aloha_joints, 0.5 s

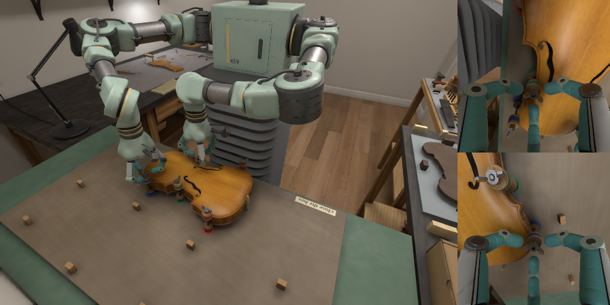R joints 94 25 -111 89 -110 83 -99, 536 -125 917, 0 0 -100, 74 -67 0, 38, tips 0 -27 132, 23 13 133, -23 14 133. L joints 85 11 -100 110 -128 98 112, 389 -22 917, 0 0 -100, 75 66 0, 38, tips 0 27 132, 23 -14 132, -24 -13 132. Torso joints 412. Base. Camera 850 332 1392, -69 -37 -62, -47 88 0
[1.484, 0.184, -1.739, 1.912, -2.239, 1.711, 1.951, 0.27, 0.000, 0.027, 0.132, 0.023, -0.014, 0.132, -0.024, -0.013, 0.132, 1.634, 0.433, -1.941, 1.550, -1.924, 1.452, -1.724, 0.26, 0.000, -0.027, 0.132, 0.023, 0.013, 0.133, -0.023, 0.014, 0.133, 0.412, 0.000, 0.000, 0.000]

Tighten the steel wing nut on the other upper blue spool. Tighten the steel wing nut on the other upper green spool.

[1.401, 0.194, -1.647, 1.912, -2.348, 1.843, 2.531, 0.19, 0.000, 0.021, 0.132, 0.017, -0.010, 0.132, -0.017, -0.010, 0.132, 1.665, 0.422, -1.998, 1.554, -1.870, 1.393, -2.361, 0.18, 0.000, -0.020, 0.133, 0.016, 0.010, 0.133, -0.017, 0.009, 0.133, 0.412, 0.000, 0.000, 0.000]
